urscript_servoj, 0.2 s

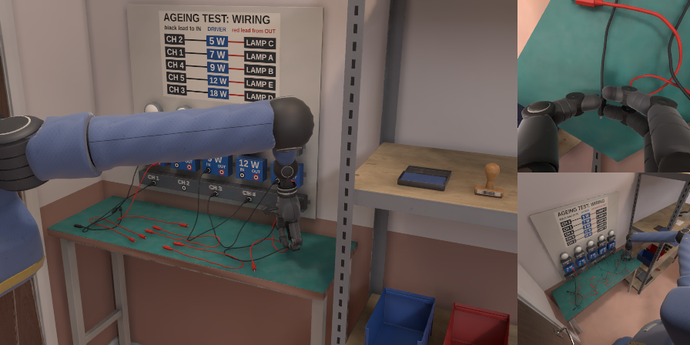R joints 105 62 -122 94 -69 0 80, 752 -584 46, 6 -6 -100, 76 65 1, 1, tips 0 -15 159, 15 7 161, -15 11 160. Torso joints 686. Base. Camera -706 -1167 817, 86 41 -32, 43 -90 0
servoj([1.8266, 1.0863, -2.1294, 1.6408, -1.2113, 0.0021, 1.3969])
rq_move(253)
set_thumb([0.000, -0.015, 0.159])
set_index([0.015, 0.007, 0.161])
set_middle([-0.015, 0.011, 0.160])
set_torso([0.686])
set_base([0.000, 0.000, 0.0000])

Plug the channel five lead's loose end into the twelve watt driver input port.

servoj([1.8819, 1.1113, -2.1347, 1.6854, -1.2528, 0.0104, 1.4057])
rq_move(255)
set_thumb([0.000, -0.006, 0.154])
set_index([0.015, -0.001, 0.156])
set_middle([-0.015, 0.004, 0.156])
set_torso([0.685])
set_base([0.000, 0.000, -0.0003])
